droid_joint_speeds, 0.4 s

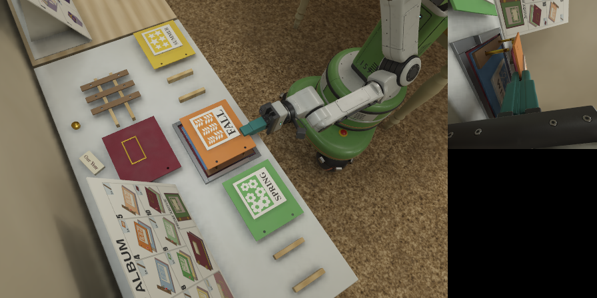R joints -129 36 124 112 -36 0 97, 780 128 56, 100 0 0, 0 0 100, 2. Torso joints 394. Base. Camera 1069 420 773, -26 -34 -90, -87 50 6

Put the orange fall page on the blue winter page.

[-0.02, -0.02, 0.04, -0.05, 0.03, 0.05, -0.01, 1.00, 0.000, 0.000, 0.000, 0.000]
